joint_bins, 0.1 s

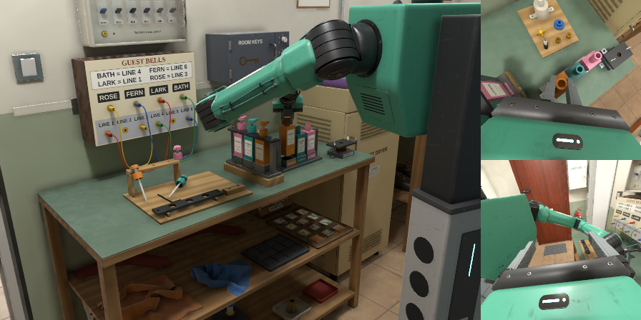R joints 33 22 -3 129 -61 84 -27, 382 -103 518, -27 96 -7, 96 27 4, 110. L joints 56 33 -69 106 -139 71 43, 643 71 198, 52 -26 -82, -43 -90 2, 20. Torso joints 751. Base. Camera -809 821 594, 88 -33 -32, -36 -93 -2

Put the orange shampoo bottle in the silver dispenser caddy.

128 128 128 128 128 128 128 255 127 127 127 127 125 126 128 0 128 128 128 128
